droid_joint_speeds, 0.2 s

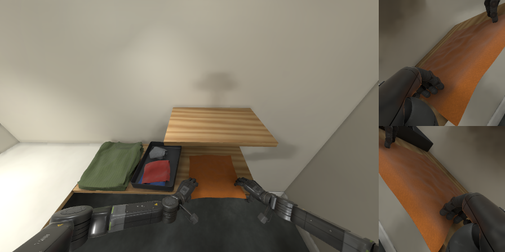R joints 16 59 -56 89 1 1 53, 439 -292 -2, 32 19 -93, 80 47 37, 73, tips 15 3 124, 21 91 126, 4 91 125, -13 92 122, -27 91 109. L joints 40 26 -90 92 -21 -42 83, 437 -17 -2, 32 -18 -93, -80 46 -37, 73, tips 15 -3 125, 21 -91 125, 4 -91 126, -12 -92 122, -28 -93 108. Torso joints 399. Base. Head 0 35. Camera 79 -2 708, 81 0 -58, 0 -100 0

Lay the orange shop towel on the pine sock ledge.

[-0.03, 0.00, 0.02, -0.01, -0.01, 0.02, -0.01, 0.18, 0.000, 0.000, 0.000, 0.000, 0.000, 0.000, 0.000, 0.005, 0.000, 0.000, 0.000, 0.000, 0.000, 0.000, 0.000, -0.02, 0.00, 0.00, -0.01, -0.04, 0.01, 0.02, 0.19, 0.000, 0.000, 0.000, 0.000, 0.000, 0.000, 0.000, 0.000, 0.000, 0.000, 0.000, 0.000, 0.000, 0.000, 0.000, 0.000, 0.000, 0.000, 0.00, 0.00, 0.00]
